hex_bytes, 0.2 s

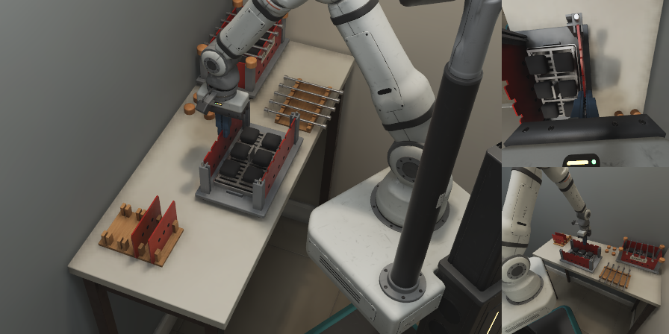R -62 1158 1187, 0 100 0, -93 0 38, 3. Base. Camera 1271, 0 73 68, 100 0 0

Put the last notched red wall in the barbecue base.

8067F887C800800800FFF800800800
